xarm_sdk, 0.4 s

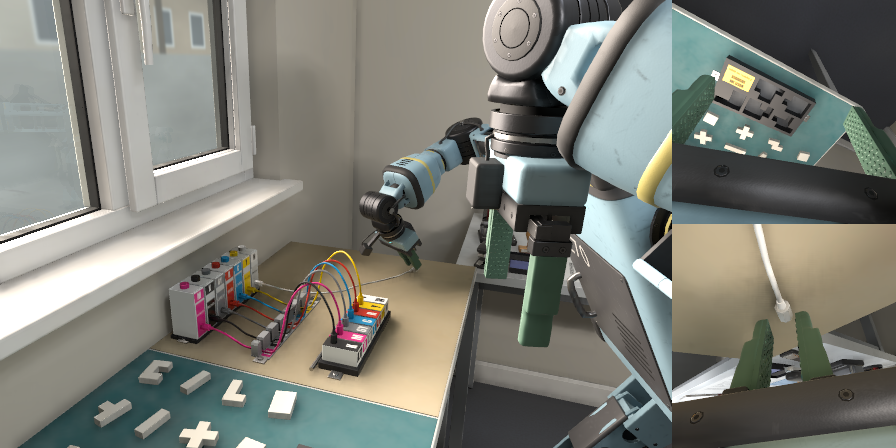R 340 -468 31, -46 -37 -81, 63 -78 0, 21. L 330 350 340, 1 0 -100, 0 100 0, 110. Base. Camera 453 742 526, 7 -95 -31, -100 -8 1
right.set_servo_cartesian([340.4, -467.5, 31.3, 179.8, 35.9, 38.8])
right.set_gripper_position(160)
left.set_servo_cartesian([330.4, 349.8, 340.4, -179.9, 0.4, -179.8])
left.set_gripper_position(850)
base.move(0.0, 0.0, 0.0)

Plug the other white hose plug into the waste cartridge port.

right.set_servo_cartesian([341.7, -468.9, 14.3, 179.8, 35.8, 38.8])
left.set_servo_cartesian([330.8, 349.5, 340.6, -179.9, 0.4, -179.8])
base.move(0.2, 0.0, 0.0)
